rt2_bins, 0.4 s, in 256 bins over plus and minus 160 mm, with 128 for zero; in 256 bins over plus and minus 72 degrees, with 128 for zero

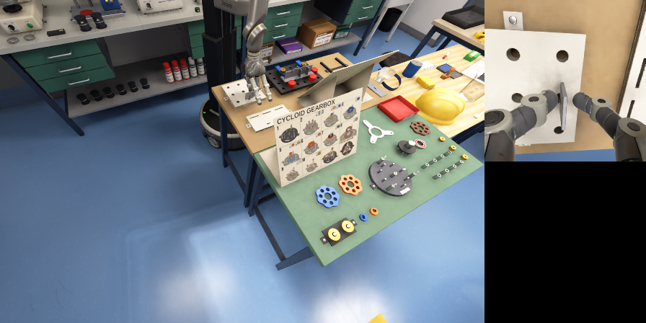R 393 -326 888, 10 -5 -99, 89 -45 11, 17, tips 0 -21 175, 30 125 157, 0 19 178, -30 125 157. Base. Camera 852 -1098 1588, -29 45 -84, 81 59 4

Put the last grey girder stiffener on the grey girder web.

0 128 128 128 128 128 128 245 128 133 128 128 128 128 128 122 128 128 128 128 128 128 128
